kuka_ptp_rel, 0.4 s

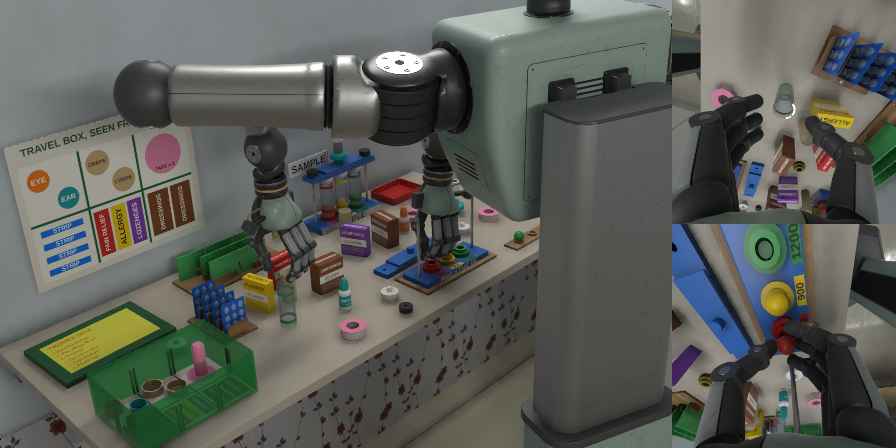R joints 87 15 -113 106 -60 -7 -13, 411 6 967, -3 14 -99, -98 -21 0, 18, tips 0 -16 144, 23 10 145, 0 20 147, -23 10 145. L joints 105 68 -123 126 -71 -4 0, 380 334 1032, -3 -2 -100, 82 57 -4, 49, tips 0 34 145, 23 -32 147, 0 -33 147, -23 -32 147. Torso joints 899. Base. Camera -948 741 1759, 84 -33 -42, -39 -92 -6

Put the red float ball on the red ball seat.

R: PTP_REL {A1 -0.66, A2 -0.23, A3 -0.38, A4 -0.75, A5 0.46, A6 -0.39, A7 -0.57}
R: GRIP(3.0)
L: GRIP(49.2)
